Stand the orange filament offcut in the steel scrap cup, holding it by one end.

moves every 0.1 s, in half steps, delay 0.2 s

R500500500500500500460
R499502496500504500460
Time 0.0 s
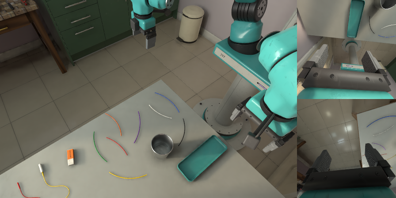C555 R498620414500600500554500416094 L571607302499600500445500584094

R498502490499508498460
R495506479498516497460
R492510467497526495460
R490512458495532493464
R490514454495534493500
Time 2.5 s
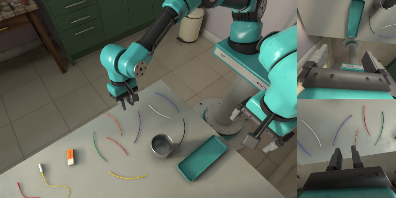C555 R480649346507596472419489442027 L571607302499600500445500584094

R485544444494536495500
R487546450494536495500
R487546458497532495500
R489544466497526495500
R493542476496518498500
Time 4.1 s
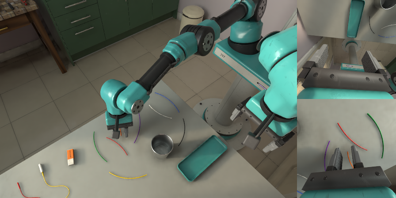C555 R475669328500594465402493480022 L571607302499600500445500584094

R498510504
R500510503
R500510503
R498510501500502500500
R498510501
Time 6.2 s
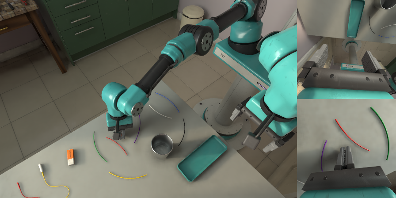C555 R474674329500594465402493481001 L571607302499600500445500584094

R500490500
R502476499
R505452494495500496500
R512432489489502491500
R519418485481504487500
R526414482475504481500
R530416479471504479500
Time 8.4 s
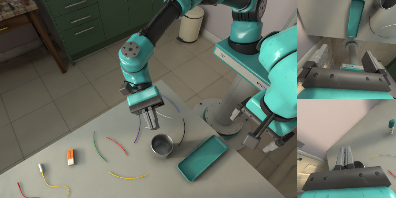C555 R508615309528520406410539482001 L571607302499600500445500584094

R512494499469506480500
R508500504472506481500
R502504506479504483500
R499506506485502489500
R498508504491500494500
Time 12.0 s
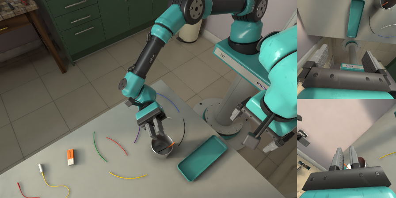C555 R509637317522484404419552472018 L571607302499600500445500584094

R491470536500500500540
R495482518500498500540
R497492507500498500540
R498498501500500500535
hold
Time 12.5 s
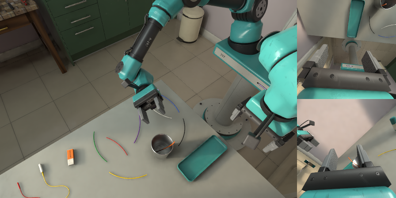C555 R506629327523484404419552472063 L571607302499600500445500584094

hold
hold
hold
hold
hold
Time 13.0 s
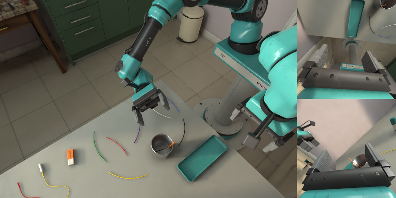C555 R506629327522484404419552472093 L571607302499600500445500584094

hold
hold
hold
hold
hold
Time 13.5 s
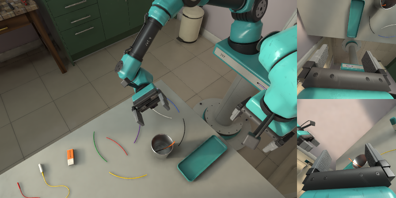C555 R506629327522484404419552472093 L571607302499600500445500584094

hold
hold
hold
hold
hold
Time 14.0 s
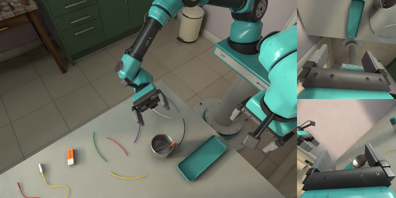C555 R506629327522484404419552472093 L571607302499600500445500584094

done
